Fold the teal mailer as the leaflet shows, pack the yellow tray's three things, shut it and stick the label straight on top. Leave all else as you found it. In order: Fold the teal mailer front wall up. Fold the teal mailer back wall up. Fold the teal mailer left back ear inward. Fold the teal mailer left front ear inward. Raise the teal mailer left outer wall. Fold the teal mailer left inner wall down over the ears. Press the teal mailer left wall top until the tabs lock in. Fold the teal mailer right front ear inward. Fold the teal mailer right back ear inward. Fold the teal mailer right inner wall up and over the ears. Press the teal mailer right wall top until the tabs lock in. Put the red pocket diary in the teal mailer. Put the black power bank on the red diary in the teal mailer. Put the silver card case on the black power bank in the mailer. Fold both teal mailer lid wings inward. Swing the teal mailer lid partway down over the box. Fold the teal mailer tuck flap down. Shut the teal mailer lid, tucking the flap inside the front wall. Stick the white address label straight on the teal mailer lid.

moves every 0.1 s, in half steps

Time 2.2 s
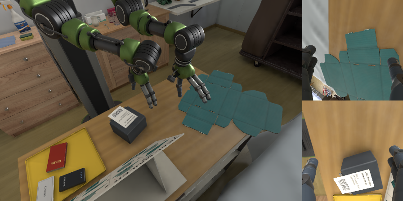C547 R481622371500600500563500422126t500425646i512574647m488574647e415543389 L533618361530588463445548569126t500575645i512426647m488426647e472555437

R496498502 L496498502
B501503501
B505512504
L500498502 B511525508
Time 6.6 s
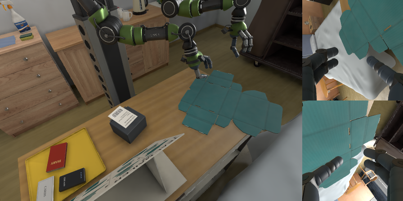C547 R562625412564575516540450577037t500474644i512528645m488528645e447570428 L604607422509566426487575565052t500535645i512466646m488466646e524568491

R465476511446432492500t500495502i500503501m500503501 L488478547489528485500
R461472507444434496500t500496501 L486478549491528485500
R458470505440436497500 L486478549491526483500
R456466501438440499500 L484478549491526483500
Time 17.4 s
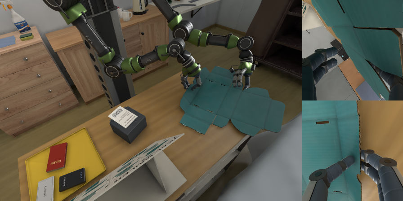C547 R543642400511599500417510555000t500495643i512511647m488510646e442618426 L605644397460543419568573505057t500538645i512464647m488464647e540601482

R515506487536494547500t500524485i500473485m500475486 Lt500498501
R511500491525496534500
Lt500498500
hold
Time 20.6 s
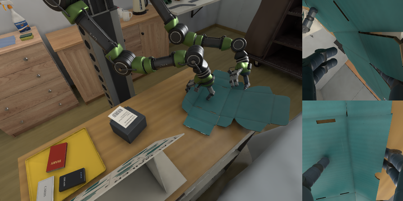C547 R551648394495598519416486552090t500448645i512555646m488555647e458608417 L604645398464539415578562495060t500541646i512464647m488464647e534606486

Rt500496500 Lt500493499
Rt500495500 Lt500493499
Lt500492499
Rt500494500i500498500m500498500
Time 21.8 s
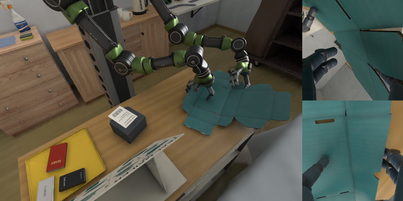C547 R551648394496598520417486554090t500446646i512553647m488554646e458608417 L604644398464538415579561494056t500537645i512464647m488464647e534606486

R505514512512534505500 L490476503493502491500
R507514513512540505500t500491499i500501500 L488470505493500491500
R507514513514542505500m500498501 L483466509494500494500
R507514513514542505500t500492499 L479462512
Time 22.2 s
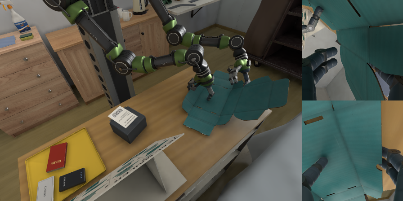C547 R553647396501597524428484568092t500444646i512553647m488554646e458608418 L603640399465537414581558492055t500536645i512464647m488464647e531608488

R507514511516544505500t500501500i500498500m500496501 L473464516
R507514511516544505500t500506500i500494500m500494500 L468464520500500498500
R509512511518544505500t500514501i500490500m500490500 L464468523
R509512513517544507500t500514501i500490500m500488500 L462472525t500495500
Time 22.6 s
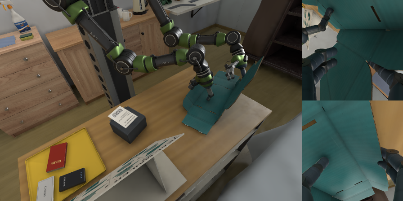C547 R556647397509595530448479583085t500448645i512548647m488554646e460607418 L598634402466537414582557492055t500536645i512464647m488464647e526612490

R511510511517544507500t500507501i500496500m500491501 L460478527
R511510511517546509500t500501501i500501500m500494501 L456486527t500496500
R513510509517546509500t500496500i500505500m500496501 L454492528
R513508507517546509500t500493500i500506500m500498500 L454496528
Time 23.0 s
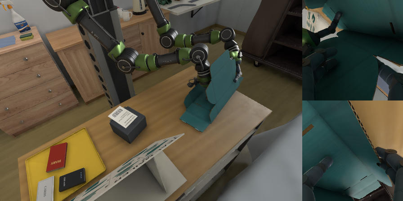C547 R558646399514593534469471590079t500454646i512548647m488552647e462605418 L591632407466537414582557492055t500537646i512464647m488464647e520616494

R510510505515536507500t500492500m500499500 L487504517508502503500
Rt500498500i500496500m500492500 L532512499518506505500t500495499
Ri500495500m500492500 L569522489526508506500
R500514502506506504500t500498500m500493500 L589532495530506506500
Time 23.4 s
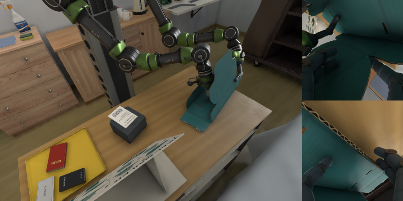C547 R559646399517592536480467592078t500454645i512547647m488551646e464604417 L594633407463542417581558494052t500533645i512464647m488464647e524613492

L585540513532506505500
R498512504m500495500 L574544530532504505500t500501500
Ri500500499 L539534541530504504500t500502500
L496516546528502502500t500503500
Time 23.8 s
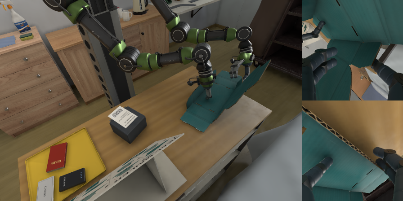C547 R560646399517592536481467593076t500454645i512545647m488550646e465603417 L607640411459554427579561501053t500534645i512464647m488464647e537604488

Ri500501500 L455492541522502502500
Rt500496500 L425474530516502501500t500502500
L413466505508498501500
L411464481502496498500
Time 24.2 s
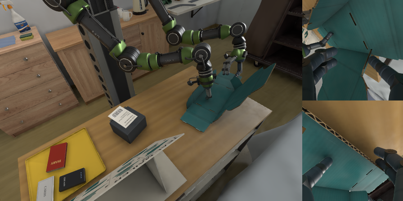C547 R560646399517592536481467592077t500454645i512546647m488550646e465603417 L596637416459562433579561508056t500538645i512464647m488464647e531609489

L420474450498492496500
L436486427494488494500
L459508412489484493500
L483526408483482493500t500499501
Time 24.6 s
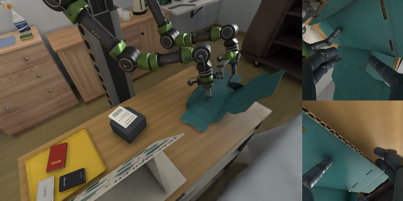C547 R560646399517592536481467592077t500454645i512546647m488550646e465603417 L586636404466560428580559511056t500537645i512464647m488464647e522614488

L498530430484484495500
hold
L499502508496502500500
L496488552500512498500
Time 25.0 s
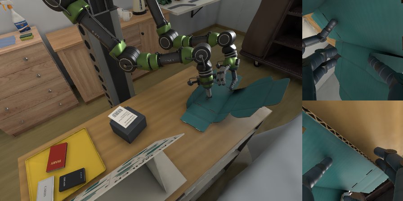C547 R560646399517592536481467592077t500454645i512546647m488550646e465603417 L586638399470557423581558511055t500537646i512464647m488464647e519614487

L493482584502520498500
L492484598502522496500
L492490580502518496500
L494496548502512498500
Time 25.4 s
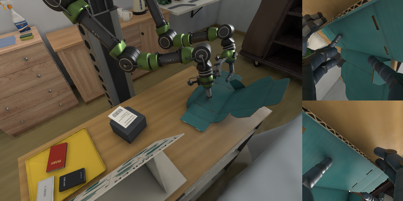C547 R560646399517592536481467592077t500454645i512546647m488550646e465603417 L585636413463558428583556503055t500537646i512464647m488464647e518616493

hold
hold
hold
hold
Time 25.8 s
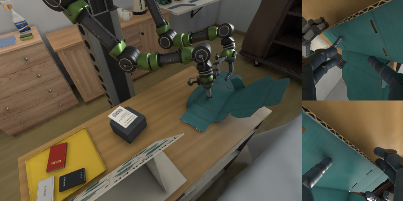C547 R560646399517592536481467592077t500454645i512546647m488550646e465603417 L585636415462559429583556502055t500537646i512464647m488464647e518616493

L498498500
hold
L497500510498502500500
R496512502 L497504540498506496500
L494508572496512494500
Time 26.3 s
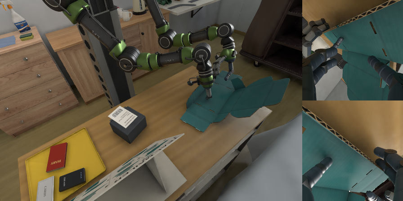C547 R560646399517592536481467592077t500454645i512546647m488550646e465603417 L585636417461559429583556501055t500537646i512464647m488464647e518617494

L492510596495516492500
L490510604495516492500
L484510603495518492500
L474510596495518492500
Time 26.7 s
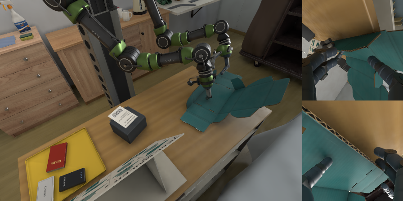C547 R560646399517592536481467592077t500454645i512546647m488550646e465603417 L584638433458558431585552492055t500537646i512464647m488464647e514619501

L455510587495518492500
L436510573493518491500
L423510556492520493500
L419508532491520493500t500500499
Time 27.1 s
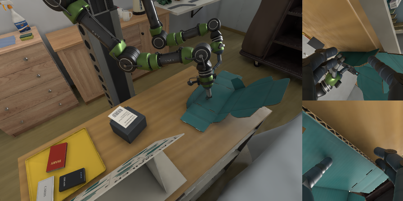C547 R560646399517592536481467592077t500454645i512546647m488550646e465603417 L577639445455558432586547483056t500537646i512464647m488464647e505622507

L422508494488522495500
L441508463485524493500
L484508451485526493500
L528506454485524493500
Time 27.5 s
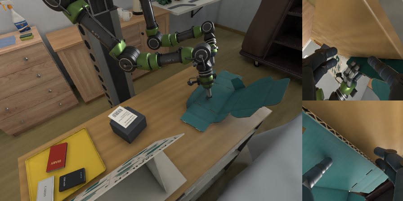C547 R560646399517592536481467592077t500454645i512546647m488550646e465603417 L565641444448555435585542469056t500537645i512464647m488464647e498624508

L560502453487518493500
L567498445491514493500
L550496428494508496500
L523494414
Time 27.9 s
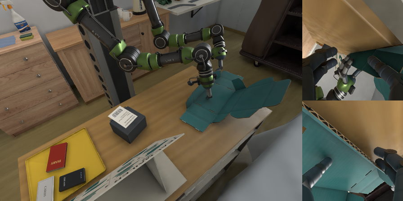C547 R560646399517592536481467593078t500453645i512546647m488549646e465603417 L574641435443553437582536456055t500537645i512464647m488464647e511621503

L489494407
Rt500499501i500501500m500500501 L457496412t500502501
Rt500496501i500508500m500508500 L429500434
Rt500496501m500508500 L419502458
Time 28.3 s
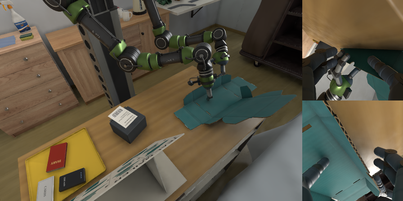C547 R560646398517592535482468593084t500447645i512548647m488548647e465603417 L570641421443553437582536456056t500537646i512464647m488464647e510620500

Rt500496502i500506500 L439502479
L474496496500498500500
Rt500497501 L517488517504494500500
L547480536508488501500
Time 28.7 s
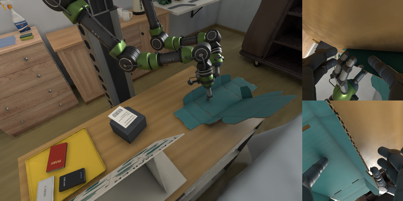C547 R560645399517592535481468593091t500445646i512554647m488554646e465603417 L563641419444553437583536457056t500538646i512464647m488464647e505622501

L568478550510484501500
L578480556510480501500
L583488561510478501500
L585494563508476503500
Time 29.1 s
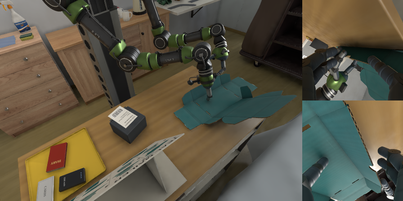C547 R560645399517592535482468593091t500446646i512554647m488554646e465603417 L576638428450556434586539468056t500537646i512464647m488464647e511620501

L585498563508474503500
L587500563508474503500
Rt500496499 L587500563510472503500
L580500558508476503500
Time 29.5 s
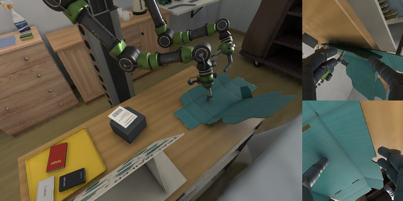C547 R560645399517592535482468593091t500445646i512554647m488554646e465603417 L591638438459558430589542483056t500538646i512464647m488464647e517618503

L553500538506484500500
hold
Lt500499500
L500498500
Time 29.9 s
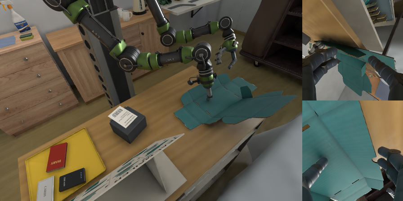C547 R560645399517592535482468593092t500445645i512554647m488554646e465603417 L598638443464560428590542490056t500537646i512464647m488464647e520617504

L498498500
hold
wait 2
Rt500496501 L500502498
hold
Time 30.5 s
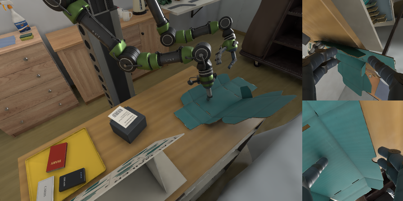C547 R560645399517592535482468593091t500445645i512554647m488554646e465603417 L598638443464560428590542490056t500537646i512464647m488464647e520617504

hold
hold
L521496464504502500500
L544494431508504501500
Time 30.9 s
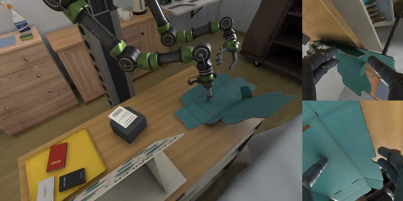C547 R560645399517592535482468593092t500445646i512554647m488554646e465603417 L600638441464560429590542490056t500537646i512464647m488464647e521617503

L562492403510506501500
R494518502506498502500 L566494395510506501500
R492520501504492502500t500496499 L560498394510506499500
R488520501502484502500 L552500396510508497500
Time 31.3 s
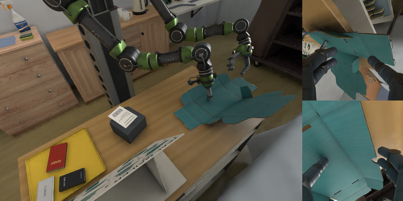C547 R560645399517592534481469593091t500446646i512554647m488554646e465603418 L609637426461564433589544489056t500537646i512464647m488464647e535608494

R484522501500476502500t500495499 L542506399508508495500
R482522499496468500500 L534512400507508492500
R480522498494460500500t500494500 L528516402505508490500
R478522496492458499500 L524520404505508488500
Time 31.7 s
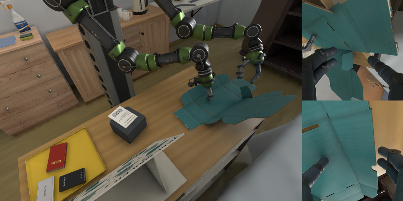C547 R558646398512594531463475589090t500447645i512554647m488554646e463605418 L617640408459568439590541486056t500537646i512464647m488464647e545597483

R480522496494460500500t500493500 L519526413505508490500
R484522497494468502500 L512536429505506492500
R488520499498478502500t500492499 L504548454502504494500
L496554480
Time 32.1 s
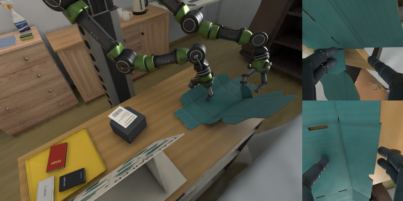C547 R556647398508596527448481583090t500447646i512554647m488554646e460607419 L619646397460571442591538483056t500537646i512464647m488464647e550586475

Rt500491499 L488544505500498498500
R494516502t500491499 L482528523500496498500
R490516503t500490499 L477514536500490498500
R485516507 L474506546500484500500
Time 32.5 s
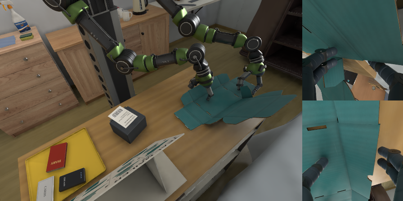C547 R555647398508596527447481583092t500445645i512554647m488554646e460607419 L616651400463571441592537486056t500538646i512464647m488464647e547591477

R483516509 L470502550500480500500
R481516511 L468500552500478502500
R481516511t500494500 L466498551500478500500
R481516511t500496500 L466498551500478500500t500498499
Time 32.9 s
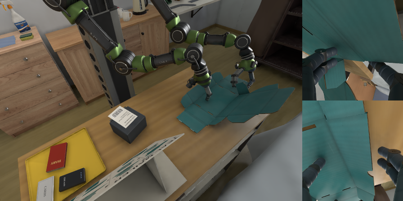C547 R553647399508596527447481583097t500440645i512554647m488554646e458609420 L612651409470571436593537497057t500538646i512464647m488464647e537604484

R481516511t500498501 L464500549500478500500
R481516511t500500501 L464500547500478502500
R479516510t500502501 L462500545500476502500
R479516510t500503501 L462500545500476502500t500498500
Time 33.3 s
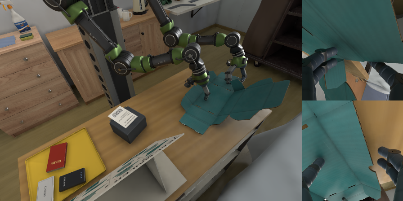C547 R551647400508596527447482583098t500438645i512554647m488554646e456610420 L606651417479571433592537510057t500538645i512464647m488464647e526612490

R479516510t500505501 L462500545500478500500t500498500
R481516511t500506501 L464498543500480500500t500498500
Rt500507501 L474498530500486500500t500498500
R487516507t500507501 L487496515
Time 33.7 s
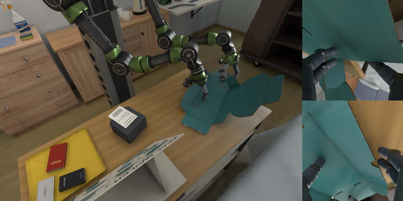C547 R550647401508596527447482583096t500441645i512554647m488554646e454611421 L601651423486571431591537520055t500536645i512464647m488464647e517617496

Rt500507501 L506484500
Rt500508502 L516468495
L516448503t500501500
Rt500509502 L503434518500502502500
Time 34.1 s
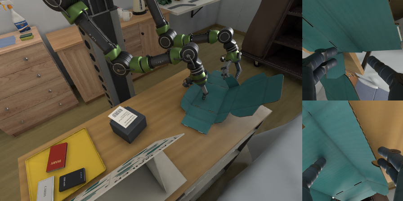C547 R550647401508596527447482583095t500442645i512554647m488554646e454611421 L604646423486571431591537520055t500536645i512464647m488464647e518617495

R492518505t500509502 L479438540496506504500
Rt500510502 L459448557494512506500
R492520505 L442464572489518507500
R494522506t500510501 L432472579489524509500
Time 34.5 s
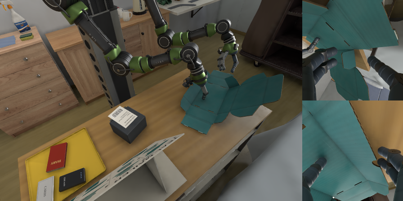C547 R550647401509596526447482583094t500443645i512554647m488554646e454611421 L597637433479568429591540512055t500536645i512464647m488464647e516618499

Rt500511501 L425480580487526509500
R494524506 L426486578487528509500
L424496572487530507500
R491524507t500510502 L425508566490530505500
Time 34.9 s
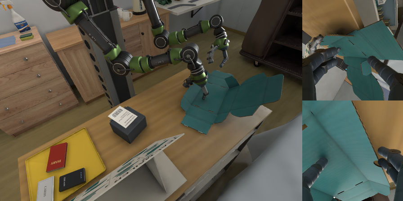C547 R550647400509596526447483583093t500445645i512554647m488555646e454611421 L584635446465561429589545495055t500536645i512464647m488464647e510621505

R491524507 L423520560490532503500
Rm500498501 L423528556492534503500
L424532552492536501500
L428532548492534501500
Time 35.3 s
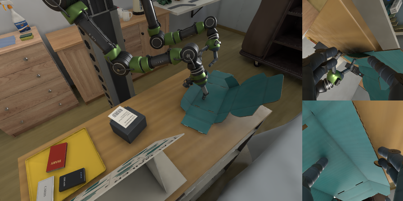C547 R550647400509596525447483583092t500445645i512554647m488555647e454611421 L571640455452557434586545476055t500536645i512464647m488464647e502623509

L449522534494524500500
L472512520
Rm500497500
hold
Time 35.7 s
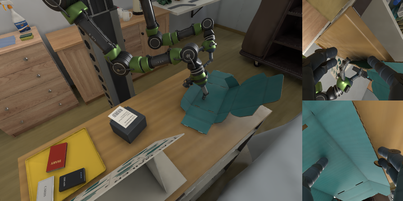C547 R550647400509596525447483583092t500445646i512554647m488555647e454611421 L566642459447556437584544468055t500536645i512464647m488464647e498624510

hold
Rm500497500
R491524509511502509500 L495500492
R497522510515514507500 L481508466496502498500
R501520512519524508500 L473514440494504494500
R501520512519526508500 L484508424493508491500
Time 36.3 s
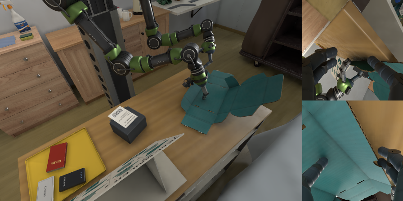C547 R551647401511596527452481586092t500445646i512554647m488554646e455611421 L564643455446556437584543467055t500536645i512464647m488464647e497624510

R499522512517522509500 L506496420491510489500
L530480422493510491500
R493524509 L540468421492508493500
L531462416
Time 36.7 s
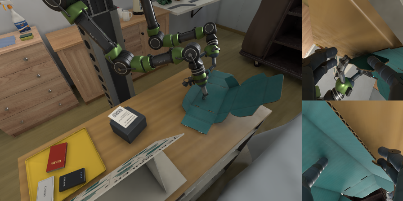C547 R552647401513595529460478589091t500445646i512554647m488554646e456610421 L566642443446556437584538461055t500536645i512464647m488464647e502623507

R491524509t500508501 L507466410
L477478410
L452492418t500502501
Rm500499501 L430512440
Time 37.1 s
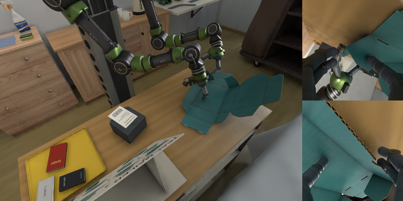C547 R552647401513595529460478589091t500446645i512554647m488553646e456610421 L567637429445556437584536459055t500536645i512464647m488464647e505622503

L423524462
L441524481
Rt500507502 L474508496500498500500
Rm500498500 L515486515502494500500
